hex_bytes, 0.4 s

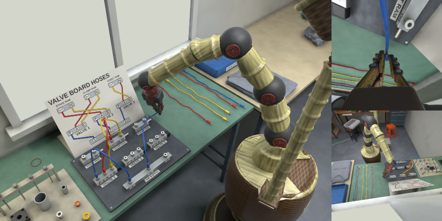R -45 978 1035, 15 93 33, -93 2 37, 12. Base. Camera 1049, 0 69 72, 100 1 0

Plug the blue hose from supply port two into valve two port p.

88E7C442A6B7ABFA21FFC800800800
